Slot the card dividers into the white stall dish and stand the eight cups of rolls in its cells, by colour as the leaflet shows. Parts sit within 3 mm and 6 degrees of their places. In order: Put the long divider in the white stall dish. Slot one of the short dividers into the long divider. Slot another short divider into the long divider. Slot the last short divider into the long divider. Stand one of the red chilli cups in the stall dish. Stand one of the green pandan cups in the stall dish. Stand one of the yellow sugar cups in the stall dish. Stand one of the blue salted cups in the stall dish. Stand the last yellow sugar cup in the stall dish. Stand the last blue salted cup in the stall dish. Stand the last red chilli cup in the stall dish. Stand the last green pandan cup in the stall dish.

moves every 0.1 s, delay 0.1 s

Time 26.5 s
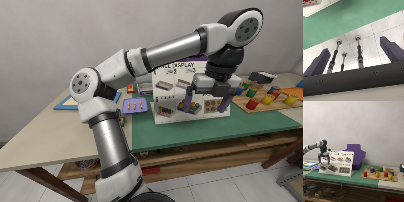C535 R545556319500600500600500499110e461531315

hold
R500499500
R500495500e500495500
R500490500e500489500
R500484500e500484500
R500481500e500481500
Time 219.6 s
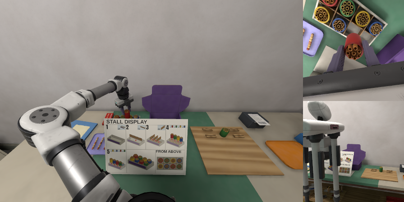C535 R456617386500600501570500571039e430551300

R500501500499500500500
hold
R500500500
R499503500
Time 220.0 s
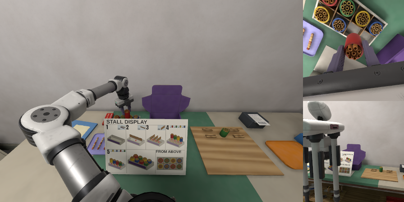C535 R456617386500600500570500571039e431551300

R499508499500500499500
R499517499
R498525499
R499529500
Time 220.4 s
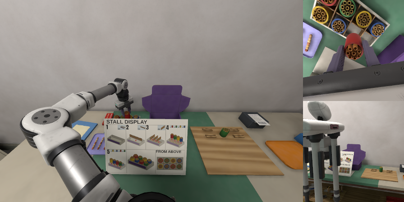C535 R456623386500600500570500571039e430554301

R500529500
R500527500
R500526499
R500524500
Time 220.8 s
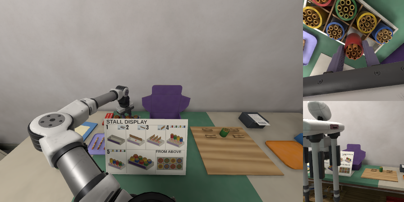C535 R455635386500600500570500571039e429560302

R500520500
R500515500
R500511499
R500507500
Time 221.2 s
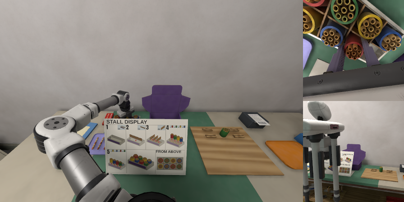C535 R456642386500600500570500571039e428563303

R500503500
hold
hold
R500501501
hold
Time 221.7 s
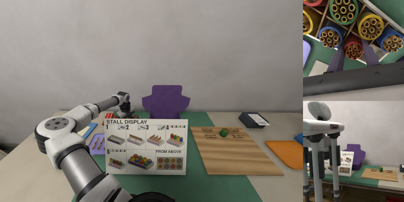C535 R456642386500600500570500571039e428564303

R500500501
hold
hold
R500500500500500500510
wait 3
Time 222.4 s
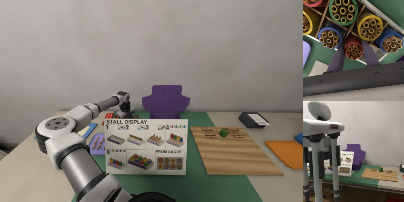C535 R456642386500600500570500571045e428564303

hold
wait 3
R500493500
R500485501
R501473501
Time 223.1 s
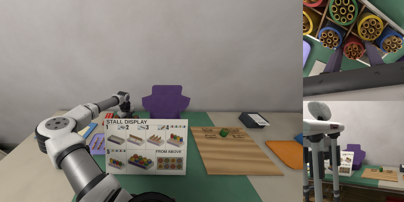C535 R456641386500600500570500571049e429562302

R504467500
R515467498
R530473496e509480504
R544482495
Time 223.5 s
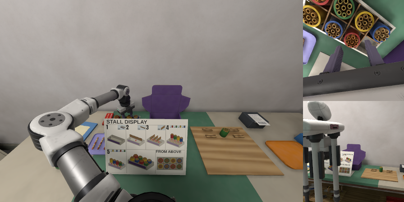C535 R460628386500600500570500571049e431555302

R552490494
R556496493
R556498493
R556499493
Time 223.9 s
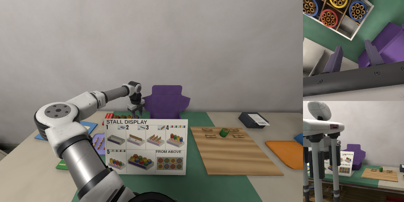C535 R481624383500600500570500571049e437551308

R556500493500501500503
R556500493
R556500494e522508522
R556500493e524510523
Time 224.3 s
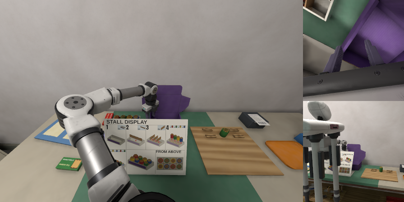C535 R504624380500600500571500571051e446551316

R556501493e527508523
R556499493e532501522
R556500493
R556500494
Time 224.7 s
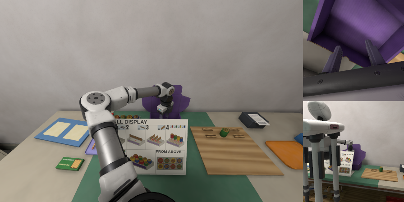C535 R528624377500600500571500571052e459553325

R556500494
R556500493500501500500
R555501493
R555500494
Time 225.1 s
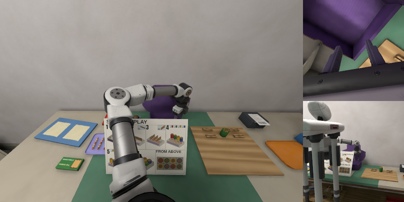C535 R551624374500600500571500570052e476554332

R555500494
R556500493
R556501493
R556500493
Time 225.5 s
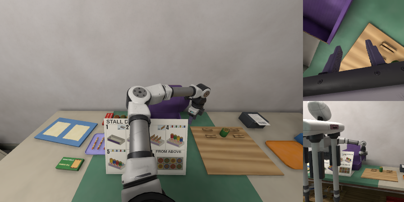C535 R574624371500600500571501570052e495556336

R556500494500501500503
R556500494
R556501494
R556501493
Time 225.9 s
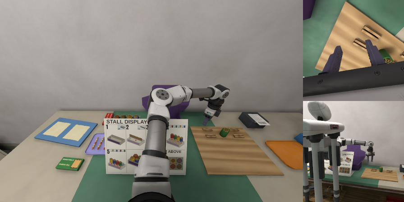C535 R598624368500600499572501569054e517560335

R556500493
R553500494
R546500495
R535500497
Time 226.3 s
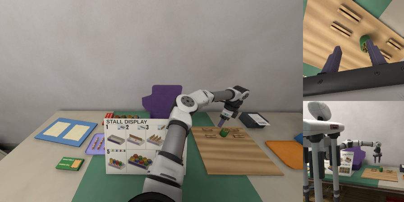C535 R620624365500600499572501570055e540565327

R523500498501500500500
R511500500
hold
hold
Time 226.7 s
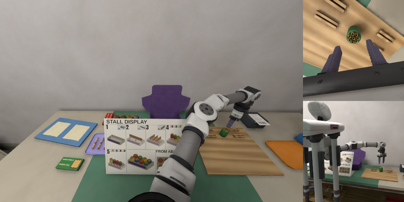C535 R628624364500600499572501569055e548566323

R500500500
R500501500
R500505500
R500512500501500500500
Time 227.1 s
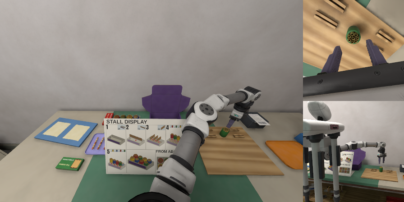C535 R628624364500600499572500569055e548567323

R500521500
R499528499
R499530500
R499527500
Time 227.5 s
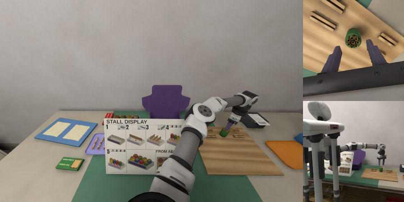C535 R628633363500600500572500570055e547571324

R500520500
R500513500
R500506500
R500502500
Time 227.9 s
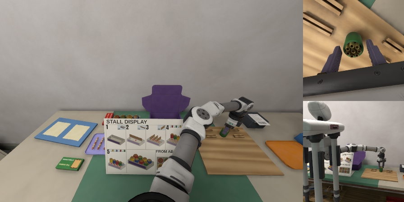C535 R628641364500600500572500570055e547574324

hold
R500500500500501499481
hold
R500500500500500500500
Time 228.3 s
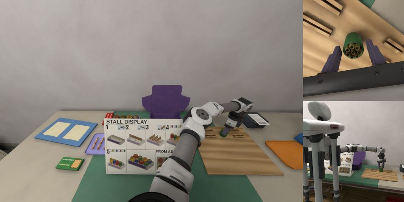C535 R628641364501600500572499569055e547574325

hold
R500500500
hold
hold
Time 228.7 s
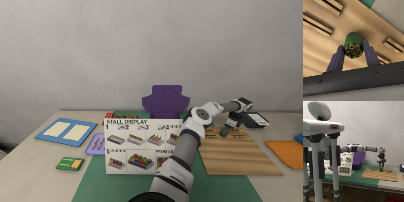C535 R628641364500600500572500569039e547574325

R500500500500500500495
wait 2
R500492500
R500483500
R500469500
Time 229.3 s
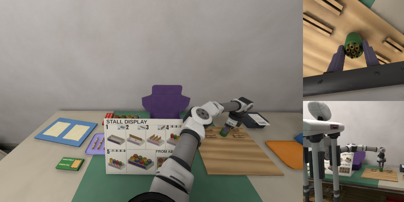C535 R628638364500600500572500569038e547573325

R499461500
R494458502
R485464503
R470473504e467476513
